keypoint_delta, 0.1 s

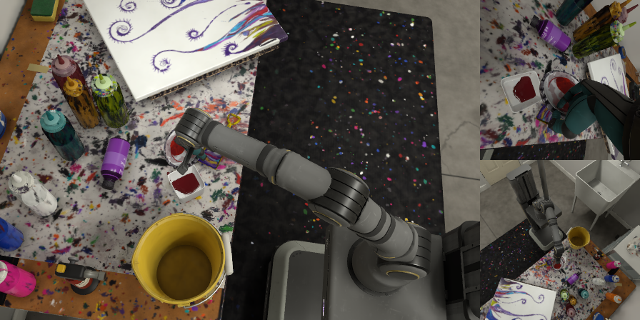R -41 989 457, 43 90 -10, -67 39 63, 3, tips 15 27 91, 15 47 92, 5 38 52. Camera 1116, 6 91 41, 100 -6 0

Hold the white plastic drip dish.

R509505519459517491467510489t501506497i501494496m500500500
